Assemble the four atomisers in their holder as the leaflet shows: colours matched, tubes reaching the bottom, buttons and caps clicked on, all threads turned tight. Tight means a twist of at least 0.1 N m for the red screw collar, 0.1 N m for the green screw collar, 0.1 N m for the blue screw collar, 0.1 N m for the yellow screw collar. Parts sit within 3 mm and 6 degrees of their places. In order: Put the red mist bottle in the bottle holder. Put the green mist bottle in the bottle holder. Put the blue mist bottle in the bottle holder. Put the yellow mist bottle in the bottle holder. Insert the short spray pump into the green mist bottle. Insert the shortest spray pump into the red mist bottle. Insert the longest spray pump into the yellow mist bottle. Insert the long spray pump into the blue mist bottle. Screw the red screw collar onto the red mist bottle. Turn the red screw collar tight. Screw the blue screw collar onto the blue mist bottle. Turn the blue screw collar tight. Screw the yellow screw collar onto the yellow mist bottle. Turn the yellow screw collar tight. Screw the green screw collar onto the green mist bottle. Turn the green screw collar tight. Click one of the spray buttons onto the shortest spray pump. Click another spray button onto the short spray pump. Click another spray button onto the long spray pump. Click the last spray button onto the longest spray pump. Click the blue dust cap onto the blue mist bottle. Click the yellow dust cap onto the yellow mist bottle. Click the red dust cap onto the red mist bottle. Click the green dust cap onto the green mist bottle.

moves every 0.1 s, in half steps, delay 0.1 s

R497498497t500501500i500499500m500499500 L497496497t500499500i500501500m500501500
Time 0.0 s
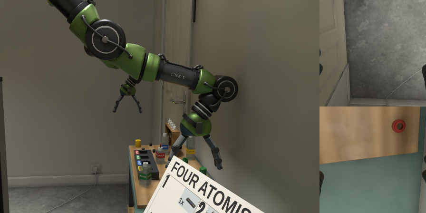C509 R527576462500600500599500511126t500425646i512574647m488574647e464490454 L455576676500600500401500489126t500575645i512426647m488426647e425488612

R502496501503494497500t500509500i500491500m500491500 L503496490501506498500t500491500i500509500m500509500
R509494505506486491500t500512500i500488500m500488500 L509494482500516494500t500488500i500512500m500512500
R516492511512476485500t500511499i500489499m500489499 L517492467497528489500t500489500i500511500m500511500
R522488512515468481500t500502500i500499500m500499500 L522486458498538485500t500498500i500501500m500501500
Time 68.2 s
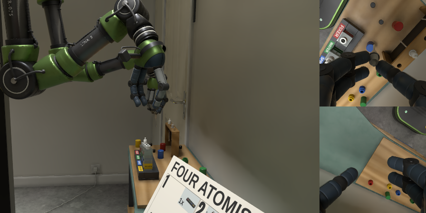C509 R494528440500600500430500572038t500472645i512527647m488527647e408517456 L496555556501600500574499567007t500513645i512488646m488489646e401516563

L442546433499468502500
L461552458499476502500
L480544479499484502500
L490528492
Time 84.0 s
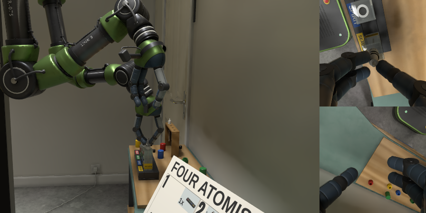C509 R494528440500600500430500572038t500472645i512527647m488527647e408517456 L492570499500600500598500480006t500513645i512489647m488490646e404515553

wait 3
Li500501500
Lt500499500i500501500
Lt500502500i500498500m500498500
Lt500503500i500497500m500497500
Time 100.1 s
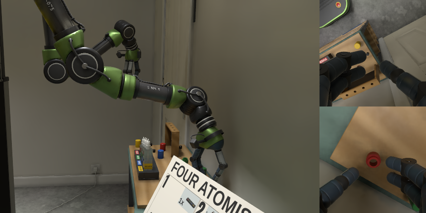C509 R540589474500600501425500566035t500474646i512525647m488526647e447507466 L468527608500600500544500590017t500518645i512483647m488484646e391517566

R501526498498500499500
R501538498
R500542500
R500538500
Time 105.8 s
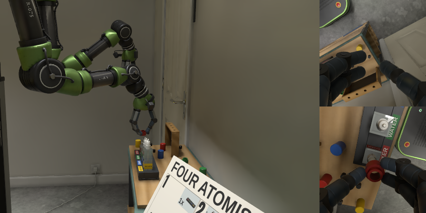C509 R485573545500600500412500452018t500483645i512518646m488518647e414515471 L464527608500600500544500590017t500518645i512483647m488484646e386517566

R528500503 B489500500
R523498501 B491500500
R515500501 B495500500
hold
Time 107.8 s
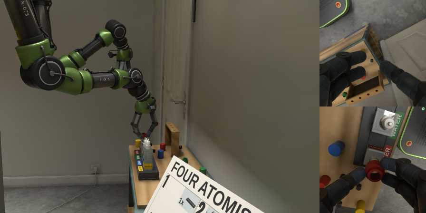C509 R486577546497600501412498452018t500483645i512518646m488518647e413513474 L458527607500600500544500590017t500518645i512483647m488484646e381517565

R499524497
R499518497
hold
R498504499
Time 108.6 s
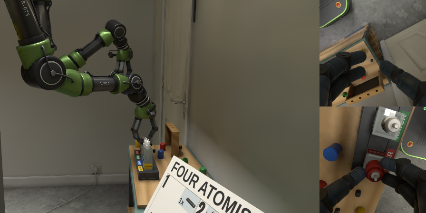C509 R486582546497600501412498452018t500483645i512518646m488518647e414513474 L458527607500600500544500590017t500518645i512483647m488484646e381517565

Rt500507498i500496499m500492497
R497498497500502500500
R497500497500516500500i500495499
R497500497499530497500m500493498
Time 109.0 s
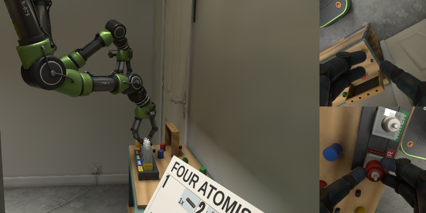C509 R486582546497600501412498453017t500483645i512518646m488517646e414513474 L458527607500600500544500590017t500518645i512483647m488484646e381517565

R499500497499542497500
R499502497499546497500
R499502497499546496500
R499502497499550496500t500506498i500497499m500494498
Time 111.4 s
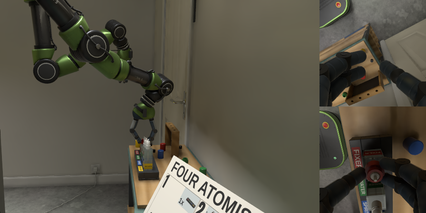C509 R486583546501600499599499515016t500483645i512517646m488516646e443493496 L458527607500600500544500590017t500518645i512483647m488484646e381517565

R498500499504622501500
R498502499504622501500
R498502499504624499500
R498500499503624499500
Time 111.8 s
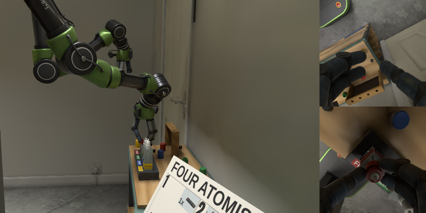C509 R486583546500600499584499446016t500483645i512517646m488516646e435502486 L458527607500600500544500590017t500518645i512483647m488484646e381517565

R498500499503622499500
R500500500504622499500
R501502498504622499500
R501502498503622499500
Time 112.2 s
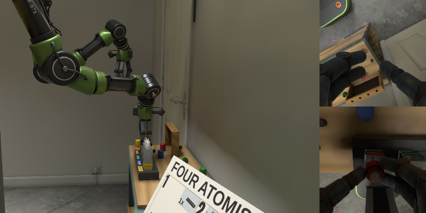C509 R486583546500600498527499404016t500483645i512517646m488516646e424510477 L458527607500600500544500590017t500518645i512483647m488484646e381517565

R501500498503620497500
R500500500501614496500
R500500500503582497500
R499500502503544497500
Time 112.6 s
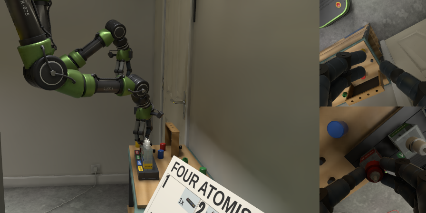C509 R486583546499600499451499413016t500483645i512517646m488516646e416513473 L458527607500600500544500590017t500518645i512483647m488484646e381517565

hold
hold
hold
hold
Rt500506498i500497499m500495499
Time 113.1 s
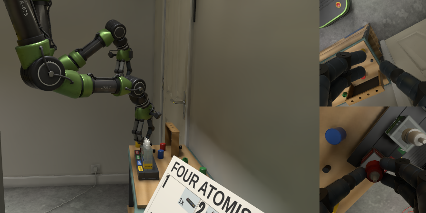C509 R486583546500600500441500419017t500483645i512518646m488517646e414513473 L458527607500600500544500590017t500518645i512483647m488484646e381517565

Rt500501500i500499500m500499500
Rt500499500i500501500m500501500
Rt500497500i500503500m500503500
Rt500497500i500503500m500503500
hold
Rt500498500
Rm500501500
R499498497500482500500t500498500m500501500
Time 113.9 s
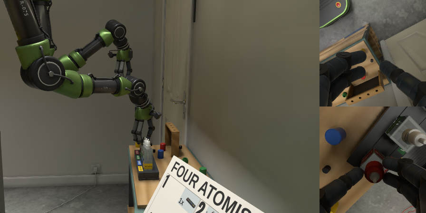C509 R486583546500600500441500419024t500479645i512521646m488520646e414513472 L458527607500600500544500590017t500518645i512483647m488484646e381517565

R499500497500446500500i500501500m500501500
R499500497500412500500m500501500
R498500499500386500500
R498498499502374501500
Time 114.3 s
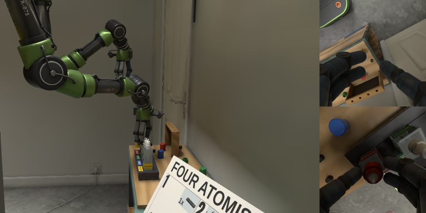C509 R486584546500600499463499407027t500477645i512521646m488521646e416513473 L458527607500600500544500590017t500518645i512483647m488484646e381517565

R500496500502366501500
R498496499502364501500
R498496499502364501500
R498498499502366501500
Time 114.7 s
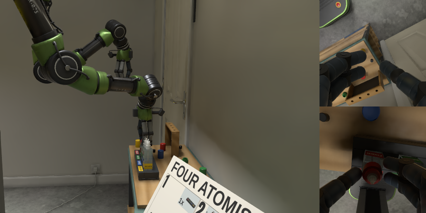C509 R486584546501600499538499407027t500477645i512522646m488521646e425509478 L458527607500600500544500590017t500518645i512483647m488484646e381517565

R497498497499366502500
R497498497499366502500
R497496497497364501500
R497496497497364501500
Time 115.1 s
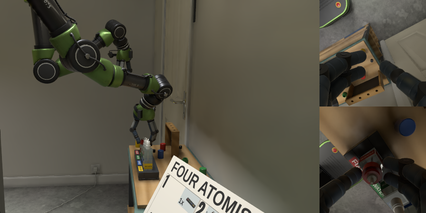C509 R486584546501600501596499472027t500477645i512522646m488521646e437500488 L458527607500600500544500590017t500518645i512483647m488484646e381517565

R497496495497366501500
R497496495497366501500
R497496495498366499500
R497494495498364499500
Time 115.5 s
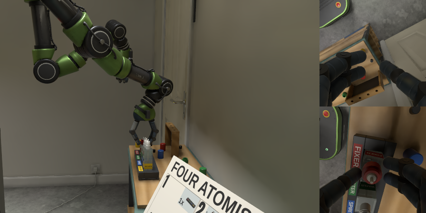C509 R486584546500600501587499550027t500477645i512522646m488521646e445489500 L458527607500600500544500590017t500518645i512483647m488484646e381517565

R497496495497364497500
R497496495497364497500
R497498495497366497500
R499498496499366497500
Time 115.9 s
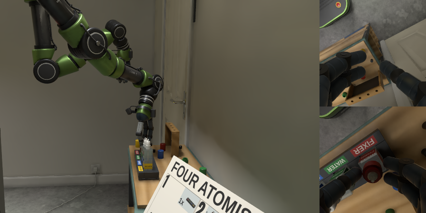C509 R486584546499600501534499594027t500477645i512522646m488521646e440490503 L458527607500600500544500590017t500518645i512483647m488484646e381517565

R501498496499364497500
R501498496499364496500
R501498496499364496500
R501498498499366496500
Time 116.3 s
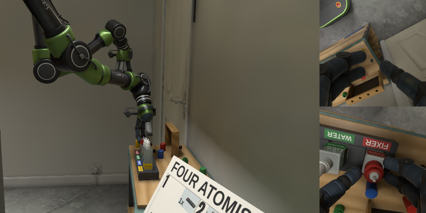C509 R486584545499600501447499585027t500477645i512522646m488521646e428501496 L458527607500600500544500590017t500518645i512483647m488484646e381517565

R501498498501366496500
R500498500501364496500
R498498499501364496500
R500498500503366497500
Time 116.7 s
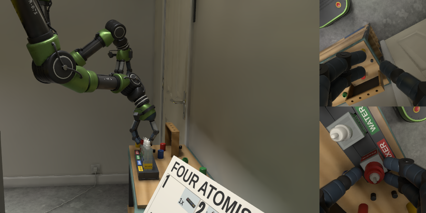C509 R486584546499600499402499521027t500477645i512522646m488521646e418509484 L458527607500600500544500590017t500518645i512483647m488484646e381517565

R500498500503374497500
R502496501503382497500
R502496501503412497500
hold
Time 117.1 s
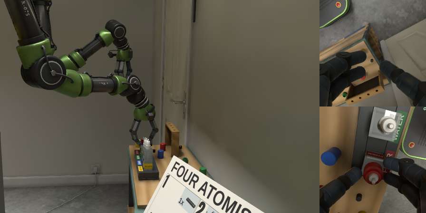C509 R486584546499600499414499449027t500477645i512522646m488521646e414513475 L458527607500600500544500590017t500518645i512483647m488484646e381517565

R501498498503482499500
hold
hold
hold
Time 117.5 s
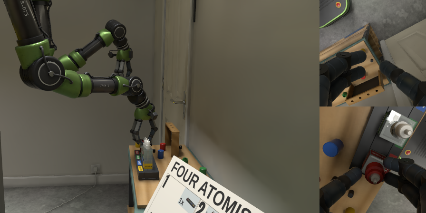C509 R486583546500600500422500438027t500477645i512522646m488521646e413513473 L458527607500600500544500590017t500518645i512483647m488484646e381517565

Rt500505500i500496500m500495500
hold
Rt500505500i500496500m500495500
Rt500501500i500501500m500499500
Rt500503498i500499499m500497498
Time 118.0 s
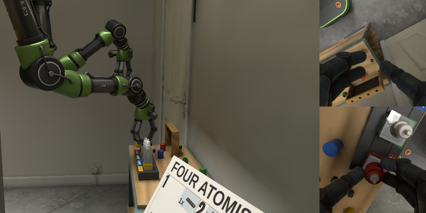C509 R486583546500600500422500438020t500481646i512518646m488518647e413513473 L458527607500600500544500590017t500518645i512483647m488484646e381517565

Rt500506497i500496498m500494497
R498500499500510500500t500507498m500494498
R499498497500544500500t500506498i500496499m500493498
R499498497500580500500
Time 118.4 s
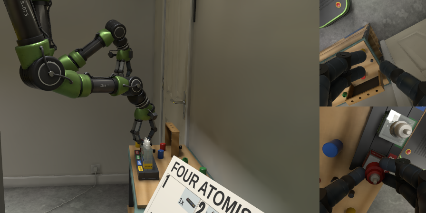C509 R486584546500600500421500439018t500483644i512517645m488518646e413513473 L458527607500600500544500590017t500518645i512483647m488484646e381517565

R499498497500608500500i500497500
R499498497501620498500
R501498498501626498500t500507498i500496499m500492498
R501498498501626498500i500495498
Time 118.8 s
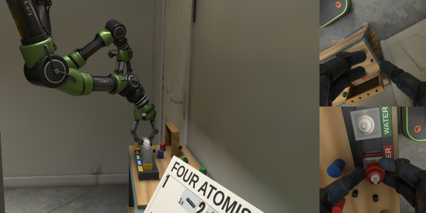C509 R486584545499600500400499498017t500483644i512516646m488518646e415512478 L458527607500600500544500590017t500518645i512483647m488484646e381517565

R501498498498626499500t500508497m500491497
R499498497498626499500
R497498497498626499500
R497498497498628499500
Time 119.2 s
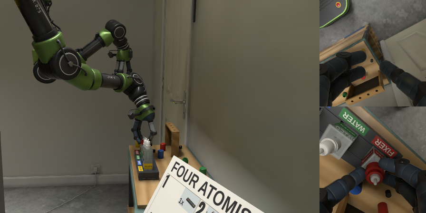C509 R486584545500600501420499560017t500483644i512516645m488518646e421507489 L458527607500600500544500590017t500518645i512483647m488484646e381517565

R497498497499628502500
R497498497499626502500
R497498497499626502500
R497498497499626502500
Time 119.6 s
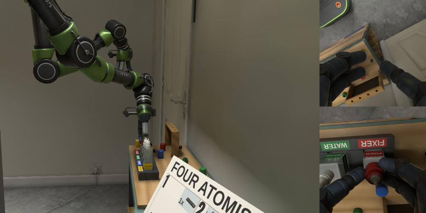C509 R486584545501600501492499600016t500483644i512516645m488518646e431497499 L458527607500600500544500590017t500518645i512483647m488484646e381517565

R497498497501626503500
R495498496501628503500
R494498498503628503500
R494498498503628503500
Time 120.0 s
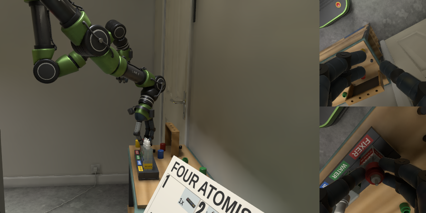C509 R486584545502600500562499578016t500483644i512516645m488518646e442488504 L458527607500600500544500590017t500518645i512483647m488484646e381517565

R496498499503628503500
R496498499503626503500
R496498499503626503500
R498498499504628501500
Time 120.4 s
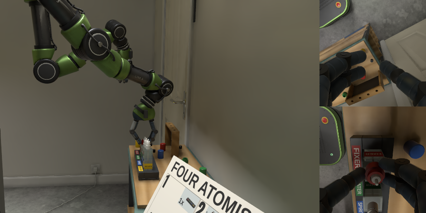C509 R486584546501600499599499515016t500483644i512516645m488518646e444491498 L458527607500600500544500590017t500518645i512483647m488484646e381517565

R497498501504628501500
R497500501504628499500
R497500501504628499500
R498498499504628499500
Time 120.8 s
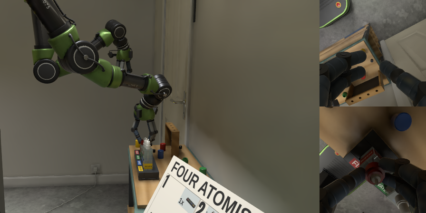C509 R486584546501600498582499443016t500483644i512516645m488518646e436501487 L458527607500600500544500590017t500518645i512483647m488484646e381517565

R498498499504628499500
R500498500504626499500
R500498500503626499500
R500498500503626497500
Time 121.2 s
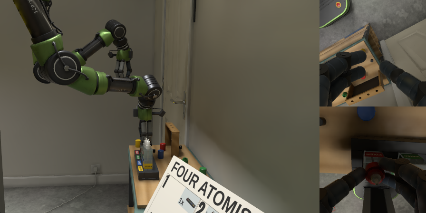C509 R486584546499600498521499402016t500483644i512516645m488518646e425509478 L458527607500600500544500590017t500518645i512483647m488484646e381517565

R500498500503624497500
R499498502503618497500t500507498i500494498
R499498502505586497500
hold
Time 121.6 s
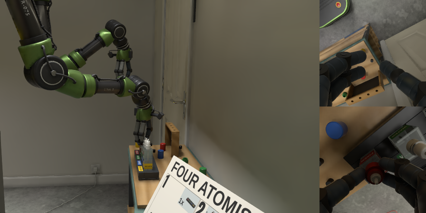C509 R486584545499600499458498409016t500483644i512516645m488518646e416513473 L458527607500600500544500590017t500518645i512483647m488484646e381517565

R500498500503516497500t500506499i500495499m500492498
R500498500501504498500t500504499i500497499m500494498
hold
hold
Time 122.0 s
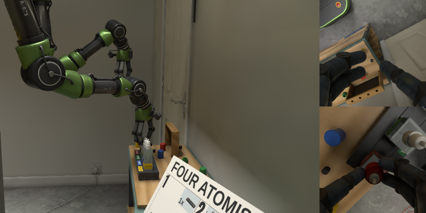C509 R486584546500600500441500419017t500482645i512516645m488517646e414513472 L458527607500600500544500590017t500518645i512483647m488484646e381517565

hold
Rt500503499i500498499m500497499
Rt500501500i500499500m500499500
Rt500499500i500501500m500501500
Rt500497500i500503500m500502500
Ri500503500m500503500
Rm500502500
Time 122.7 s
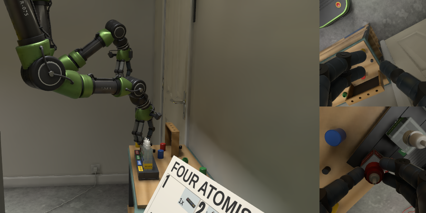C509 R486584546500600500441500419021t500480645i512517646m488519646e414513473 L458527607500600500544500590017t500518645i512483647m488484646e381517565

hold
hold
R497498497500486500500t500499500i500501500
R497498497500452500500i500502501
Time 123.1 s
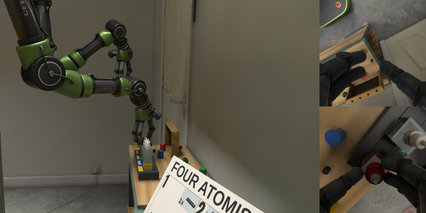C509 R486584546500600500441500419024t500479645i512519646m488521646e414513473 L458527607500600500544500590017t500518645i512483647m488484646e381517565

R497498497500416500500t500499500m500501500
R496498499500390500500t500499500
R498496499500376500500
R499494502503370499500
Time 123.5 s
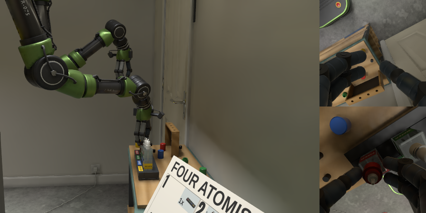C509 R486584546500600499477499403026t500478645i512521646m488521646e417512473 L458527607500600500544500590017t500518645i512483647m488484646e381517565

R498496499502368501500
R498496499502368501500
R498496499499368502500
R496496499499368502500
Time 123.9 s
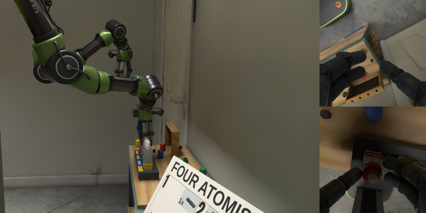C509 R486584546501600500552499414027t500477645i512521647m488522646e428508479 L458527607500600500544500590017t500518645i512483647m488484646e381517565

R497498497499368502500
R497498497499368502500
R497496497497368501500
R497496495497368501500
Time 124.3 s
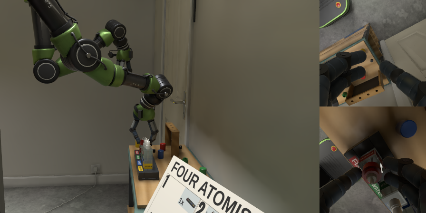C509 R486584546501600501597499476027t500477645i512521647m488522646e439498490 L458527607500600500544500590017t500518645i512483647m488484646e381517565

R496496494498368499500
R497496495498368499500
R497496495498368499500
R497496495496368499500
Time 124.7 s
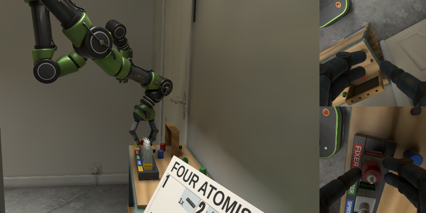C509 R486584546500600502586499552027t500477645i512521647m488522646e444489501 L458527607500600500544500590017t500518645i512483647m488484646e381517565

R497496495496368499500
R497498495499368497500
R499496496499374497500
R499498496499410497500
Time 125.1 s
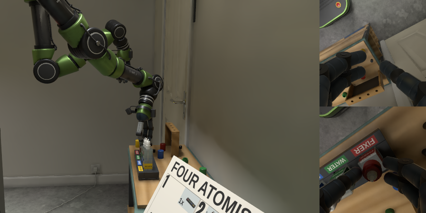C509 R486584546499600501524499597027t500477645i512521647m488522646e438491503 L458527607500600500544500590017t500518645i512483647m488484646e381517565

hold
hold
hold
hold
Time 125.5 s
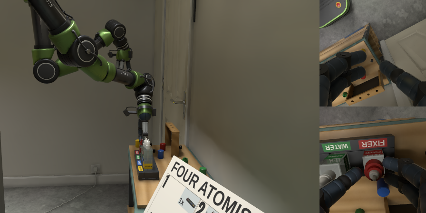C509 R486583545500600500485500599027t500477645i512521647m488522646e432497500 L458527607500600500544500590017t500518645i512483647m488484646e381517565

hold
R497498497
R497498497500500500500t500504500i500496500m500496500
Rt500505500i500495500m500495500
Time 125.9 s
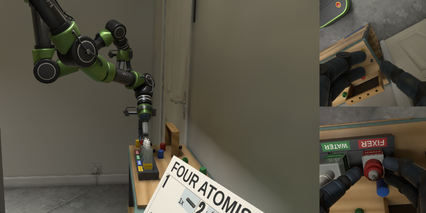C509 R486584545500600500485500599027t500477645i512521647m488522646e432497500 L458527607500600500544500590017t500518645i512483647m488484646e381517565

Ri500495500
Rt500501500i500499500m500499500
R499498497t500504498i500496498m500498499
Rt500505498m500497499
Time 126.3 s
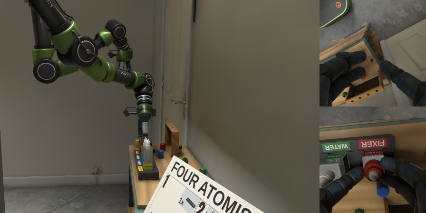C509 R486584545500600500484500599020t500481646i512518647m488517646e432497500 L458527607500600500544500590017t500518645i512483647m488484646e381517565

R499498497500506500500t500506498i500494498m500496499
R499498497500540500500m500496499
R496498499500578500500t500506498i500493498
R496498499500606500500
